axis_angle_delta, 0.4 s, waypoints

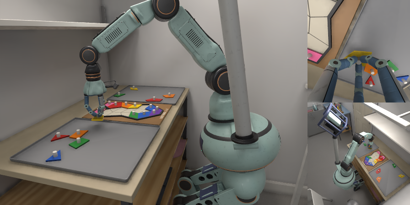R 476 174 72, 0 0 -100, 1 100 0, 8, tips 0 -12 146, 10 6 146, -11 6 147. Base. Camera -13 917 404, 28 -90 -33, -96 -28 -4

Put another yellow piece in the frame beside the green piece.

position: -0.8 -1.9 0.3; rotation: 0.00 0.00 -1.00 22.2; gripper: 0.0; thumb: 0.0 1.3 -0.7; index: -1.6 -0.9 -1.0; middle: 1.6 -1.0 -1.0
base: 0.0 0.0 0.0
